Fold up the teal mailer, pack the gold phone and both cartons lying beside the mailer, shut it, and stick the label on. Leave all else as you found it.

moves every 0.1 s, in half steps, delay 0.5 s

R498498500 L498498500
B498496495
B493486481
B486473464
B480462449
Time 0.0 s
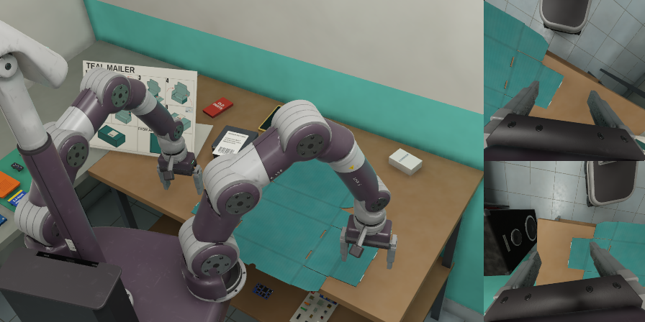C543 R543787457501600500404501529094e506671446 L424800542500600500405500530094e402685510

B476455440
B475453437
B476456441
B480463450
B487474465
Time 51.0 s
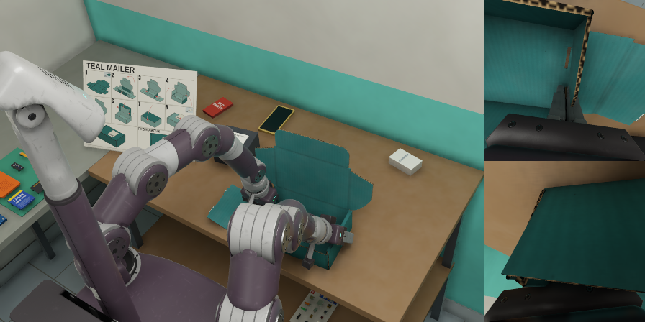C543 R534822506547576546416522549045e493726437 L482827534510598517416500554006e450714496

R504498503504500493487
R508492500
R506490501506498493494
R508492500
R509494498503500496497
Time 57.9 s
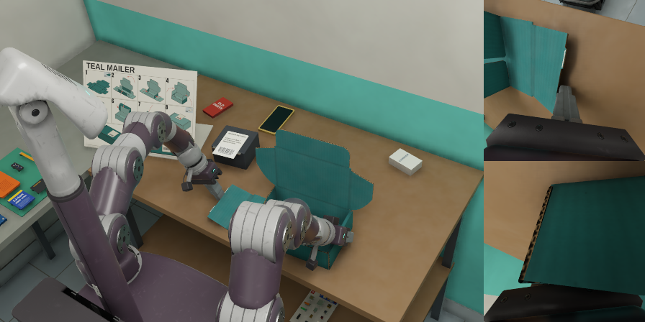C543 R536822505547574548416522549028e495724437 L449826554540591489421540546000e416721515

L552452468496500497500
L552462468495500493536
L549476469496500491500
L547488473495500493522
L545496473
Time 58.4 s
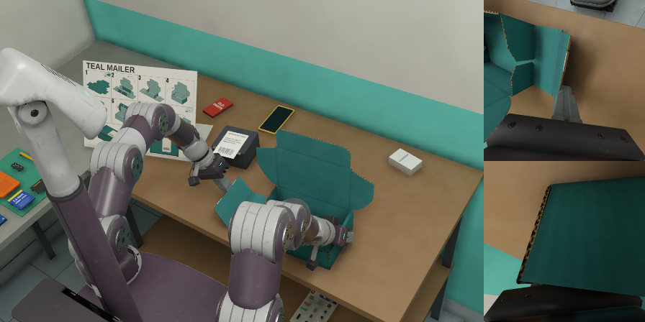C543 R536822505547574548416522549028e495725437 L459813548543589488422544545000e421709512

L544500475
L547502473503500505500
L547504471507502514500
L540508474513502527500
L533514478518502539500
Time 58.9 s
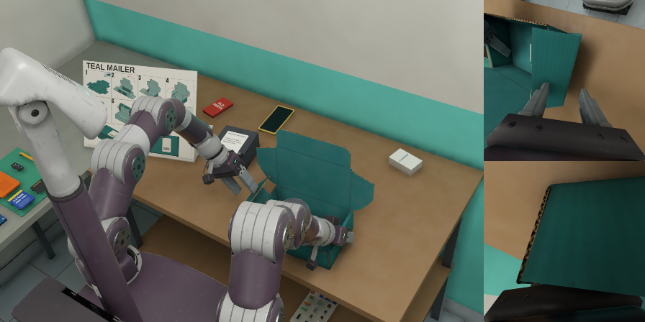C543 R536822505547574547416522549028e495725437 L471808541548587485425549544058e426705508

L523520486522500543500
L514526493526500542497
L505530497537500538500
L500530500547500530493
L497528504548500516500
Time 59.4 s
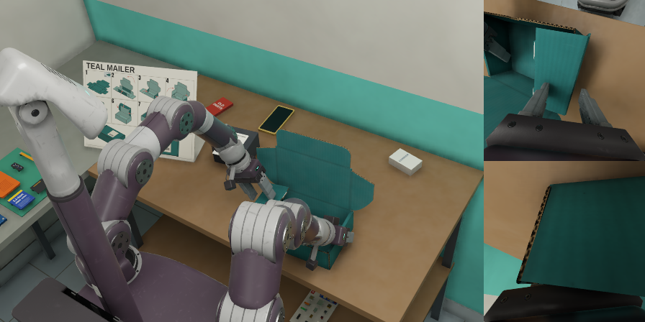C543 R536822505547574547416522549028e495725437 L483809534531595492418531548058e440702501

L494526507546504504485
L490522508547508498500
L488516508548508494487
L486508507544508493500
L487508505539508492490
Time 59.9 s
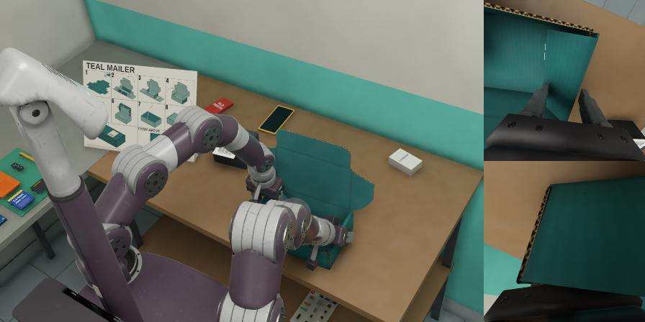C543 R536822505547574547416522549028e495725437 L485816533503598522414491550058e452705492

L487508505526506495490
L487508501e481524482
hold
L489508502
hold
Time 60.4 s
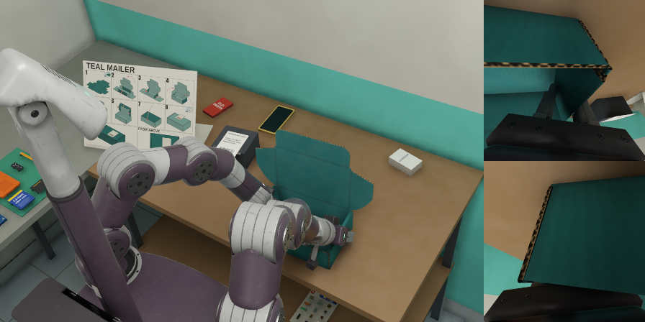C543 R536822505547574548416522549028e495725437 L483819535510581558416475549030e448715479

hold
L492508500
hold
hold
R501510496 L489504506503500495503
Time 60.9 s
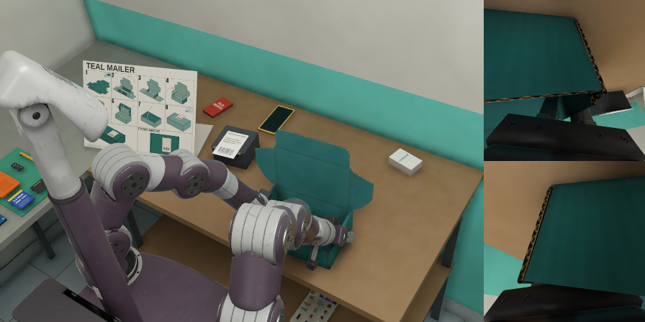C543 R536822505547574548416522549028e495725437 L483820536514576564417474549025e443720474

R503510495 L485502511504502489505
L485502513506500493500e484506501
L485502511
L485506511
R503510496 L485512511
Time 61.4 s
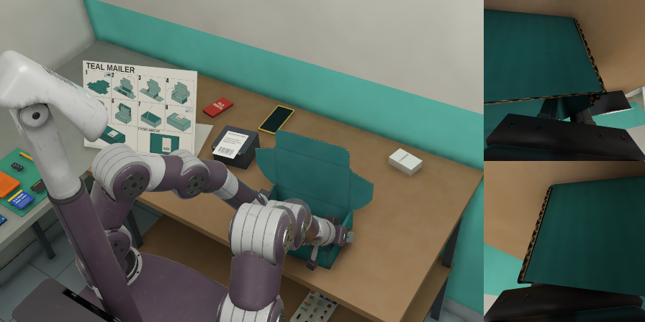C543 R536822505547574548416522549028e495725437 L483820536515576564417474549025e443720474

L485518511
L485522511
L483526513
L483528513
hold
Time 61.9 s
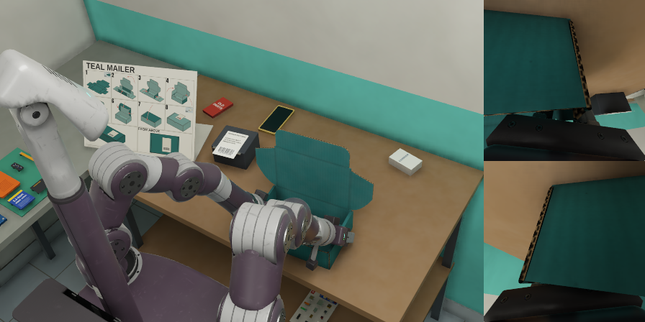C543 R537822505548574547417522550028e495724437 L481820537520574565416479550033e440721474

hold
R500510500 L490524510
R498510500 L495528505504500503500
R498510502 L499530504
L504530501
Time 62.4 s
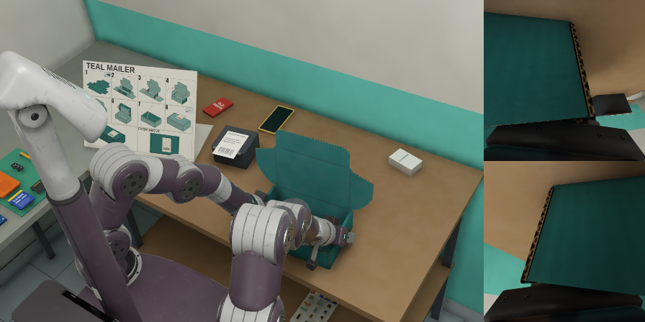C543 R537822505548574547417522550028e495725438 L481821537520574564416479550032e440722474

L508530500e518526500
R500510500502498498506 L509528498508498502504
R500506502 L506516499508496502500
R500502502 L502504502
R500502502 L499502504
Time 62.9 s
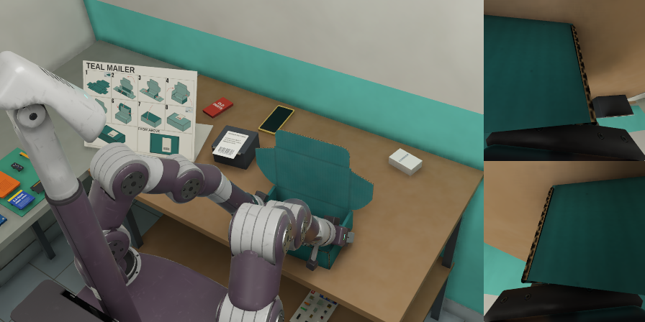C543 R536822505547574548416522549028e495725437 L482822536520575563416480551030e440723475

hold
L499504504
hold
hold
hold
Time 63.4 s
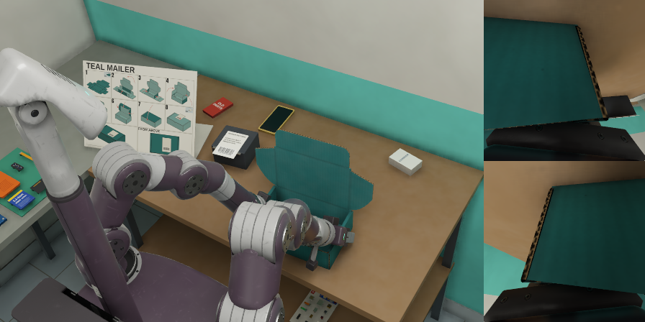C543 R536822505547574548416522549034e494725436 L483822536519575563417479551034e442721475

R499484494483506503508 L490482500493494513508
R497462485465510509512 L480458496481490525512
R491450484465508519500 L486448491469490520500
R483452484471508531500 L491452484461490510500
R482456486478508534500 L494458482458492504500
R486466487482506535500 L493466486461494500500
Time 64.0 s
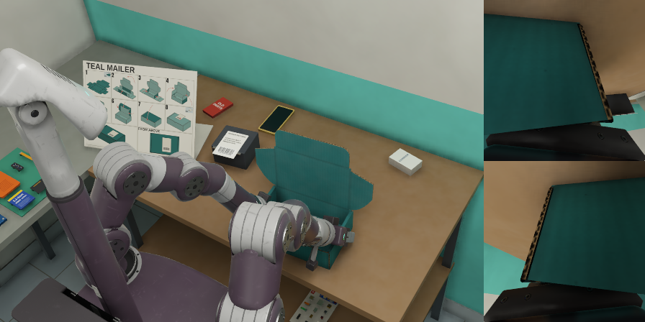C543 R536821505547575547416523549034e495721439 L483822536517575564416477550034e444719475

R493472486482504535504 L492472490462494498504
R491474486482504539500 L490472490460496498500
R493474486482494537500 L479472492460498496500
R512480482487470522500 L448478505474498497500
R532488474494452509500 L416484519490500498527
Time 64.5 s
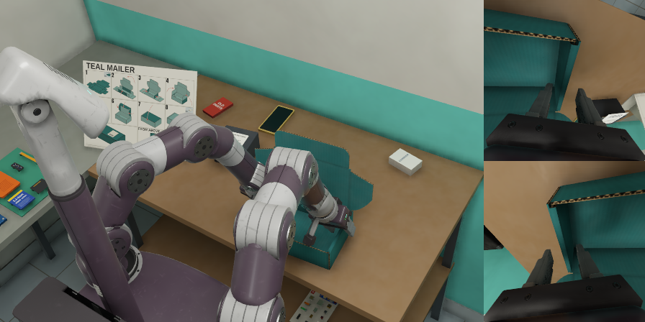C543 R534810502533591523415518550046e501700452 L481810533504591540416481550046e450700484

R543492470495444503500 L401486526
R545492471496442501509 L398486528500500500517
R545494471494442499500 L398486528
R545494471494442499510 L411488524
R547492473496442499500 L449494512
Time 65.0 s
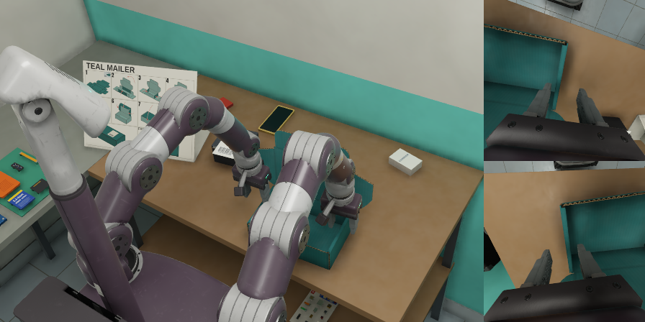C543 R535804498506599509409501542050e510694452 L475803532505599510414499550050e445691494

R547494471496444499509 L483498503
R547494469496444499500
R547494469496444499505
R549492469496450499500
R545492471496462499500
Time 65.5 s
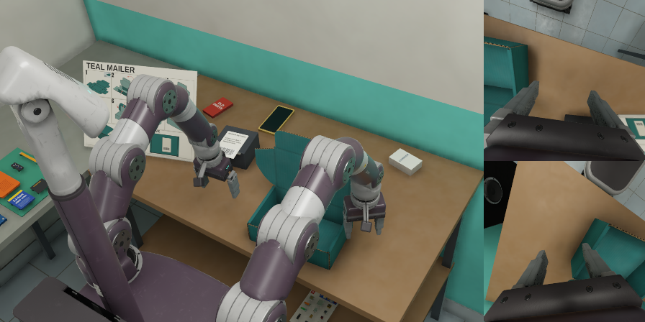C543 R547802491500600505401501489067e519695447 L449800539507599509414501551094e429685499

R526496481498480498500
hold
hold
hold
hold
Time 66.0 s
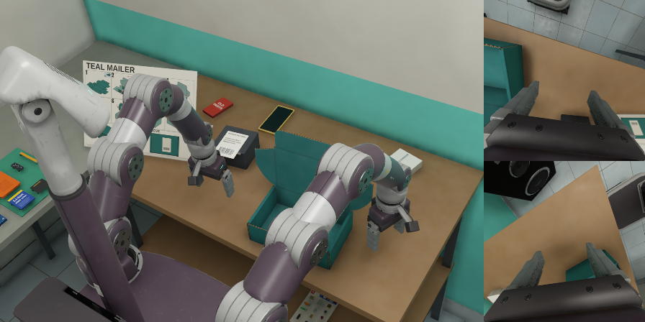C543 R561801483499600501420500440081e526697442 L447800539506599509414500551094e428684500

R498498498
R497498493 L496498499
hold
hold
hold
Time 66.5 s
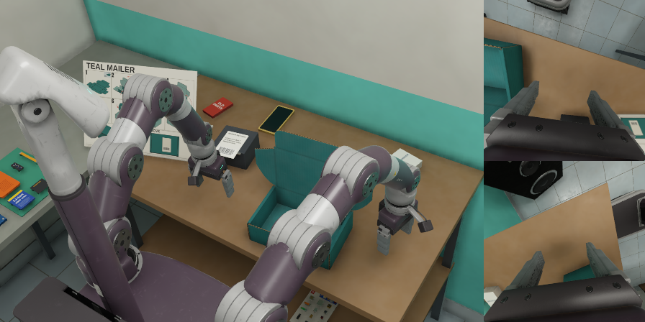C543 R564800481500600500425500433081e528698441 L447800539506599509414500551094e428684500

hold
B504501500
B512502500
B521504500
B529506500
B537508500
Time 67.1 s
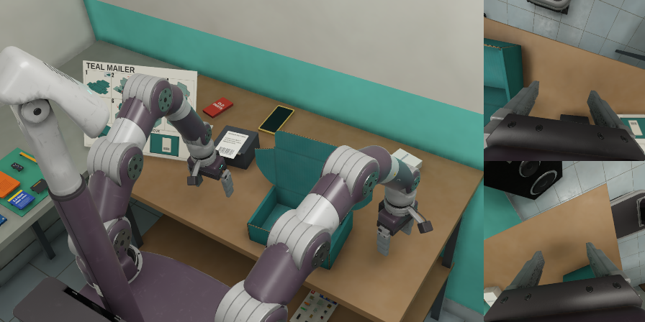C543 R564800480500600500425500434081e528697441 L447800540506599509414500551094e427684500

B543509500
B549510500
B554511499
B558512499
B560512500
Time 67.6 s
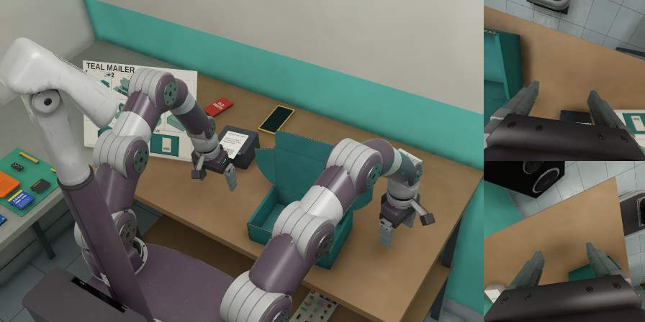C543 R567800487500600501425500434081e531698449 L450800547506599510414500551094e431685508

B561513500
B561513500
B560512500
B557511500
B553511500
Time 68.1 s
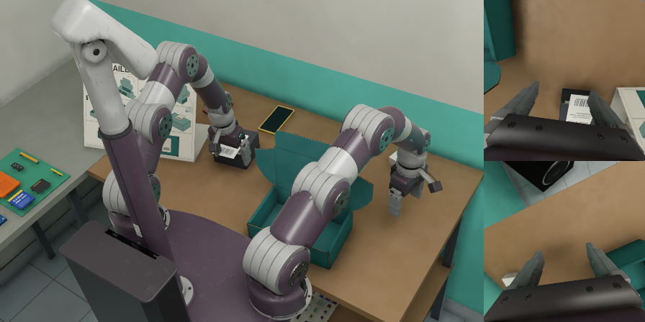C543 R578800513500600501425500434081e542697474 L461800573506599509414500551094e442685534

B548510500
B542509499
B535507499
B527506500
B519504500
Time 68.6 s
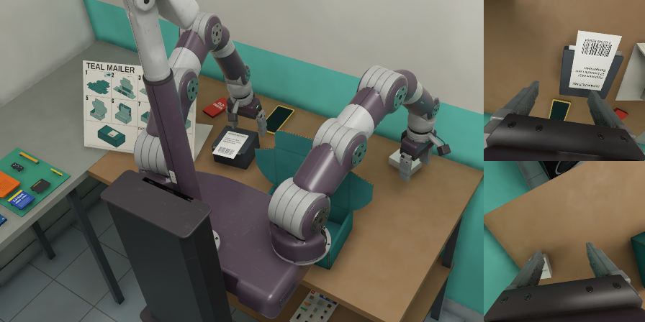C543 R591800544500600500425500434081e555697505 L474800604506599509414500551094e455684564

B511502500
hold
hold
hold
hold
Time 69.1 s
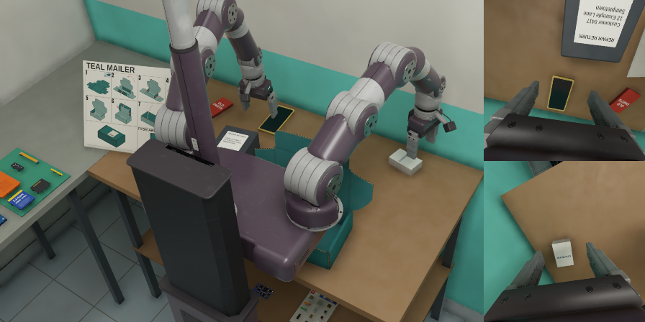C543 R600800566500600500425500434081e564697527 L484800625506599509414500551094e464684586

hold
hold
hold
hold
R483524515500502500500 L512522519498502502500
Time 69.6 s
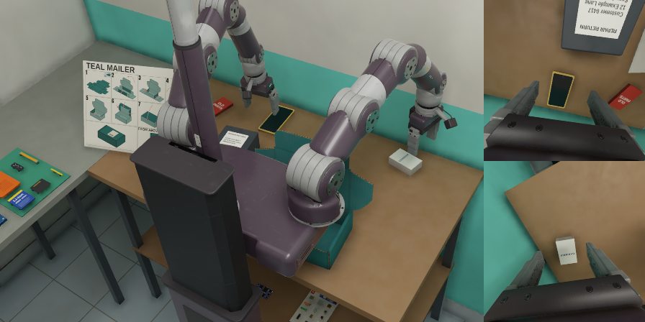C543 R601800566500600501425500434081e565697528 L484800626506599510414500551094e465684587

R469552532 L526548540493504505500
R465564542500502500500 L532560550491504506500
R467560540500502500500 L532560550491504506500
R477534522 L531558547493504505500
R489508504 L528552543495504503500
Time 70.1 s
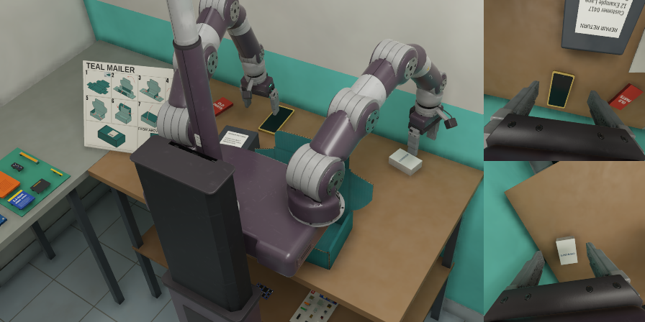C543 R601800567500600500425500434081e565697528 L484800627506599509414500551094e465684587

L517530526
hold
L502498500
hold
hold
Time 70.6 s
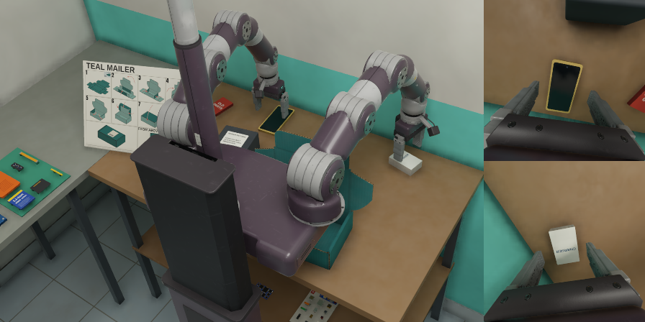C543 R593814576500600500424499435081e562709535 L493815639500600500416500554094e471707596

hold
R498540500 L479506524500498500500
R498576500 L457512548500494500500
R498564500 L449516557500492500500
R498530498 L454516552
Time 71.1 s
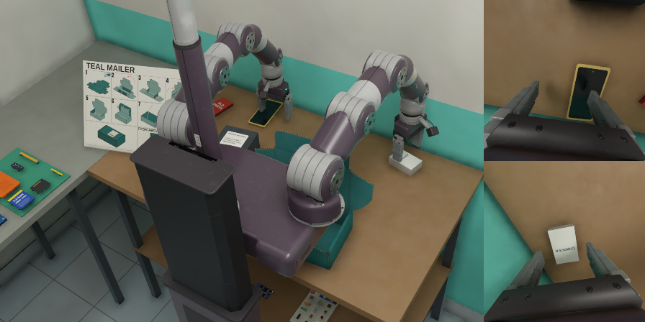C543 R593814576500600500424500435081e562709535 L495819643500600500416500555094e472714598

R498508498 L471520531502498500500
L490522508502498498500
L498520498
L498516498
L499516496500500500500
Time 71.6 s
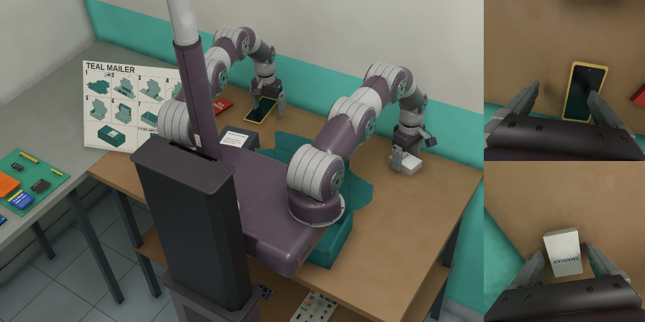C543 R593826576499600500424499435081e563719537 L488822651500600499414500552094e467721601

L499516496
R498500500
R498500500
R500498500500500498460 L499514496497500495460
R500498502500500500460 L499514496497500495460
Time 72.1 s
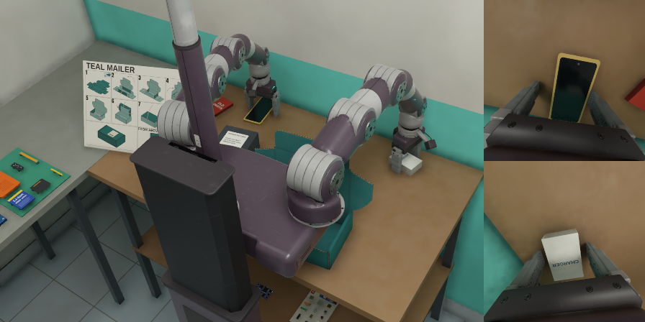C543 R593827576500600500424500435081e563720537 L484826656500600501414499551094e465729602

R498498502500500500460 L499514494497502495460
R498500500500500500490 L500516492496502497460
R498498500500500500490 L497516493496500497460
R498498500500500500490 L500500502500500498514
hold
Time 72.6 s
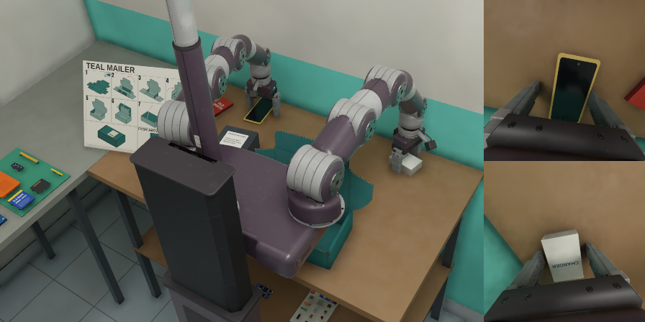C543 R593827576500600500424500435054e563720537 L484826656498600502414498550071e465729602

L498500500502500502500
hold
hold
hold
L498488498500500500504
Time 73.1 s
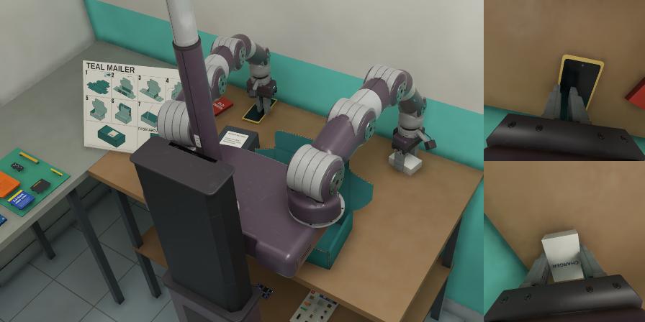C543 R593827576500600500424500435053e563720537 L485826656500600501414499551042e465729602

R498496500 L498478498500500500540
R498476500 L497480504500500498540
R500456500 L494490507498500498518
R498446500 L492492509
R498450500 L492494507
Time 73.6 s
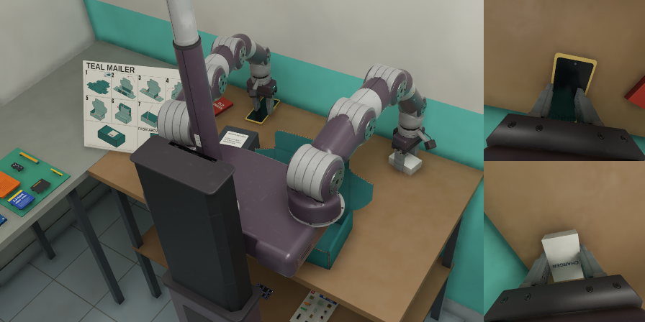C543 R593827576500600500424500435053e563720537 L485826656499600501414498551042e465728602

R498468498 L497494504
hold
L500498498
hold
L498500498
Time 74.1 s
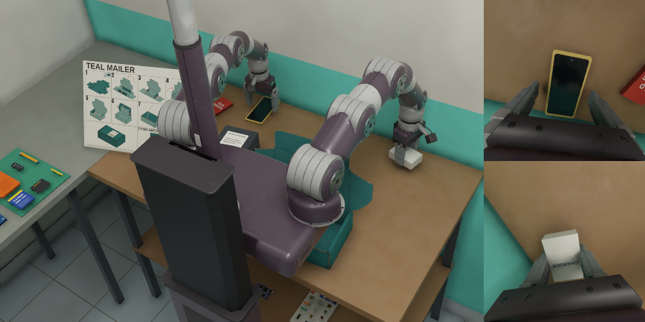C543 R593819576500600501424501435053e562713536 L484822658500600500414500551094e464727603

L498516498
L499530496
L499528496
L500518498
L498508498
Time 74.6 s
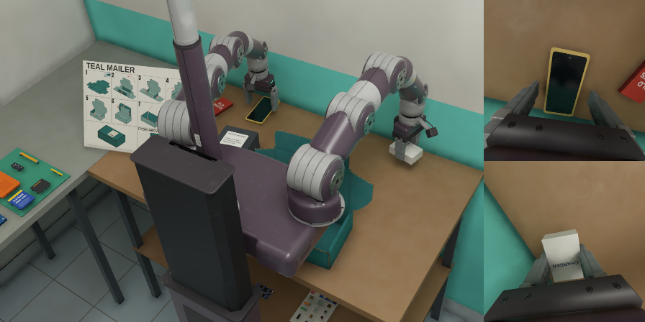C543 R593816576500600500424500435053e562710536 L483822659500600500414500551094e463728603

L498502498
L498502498500500500460
L498502498500500500460
L499502496500500500460
L498502498500500500490
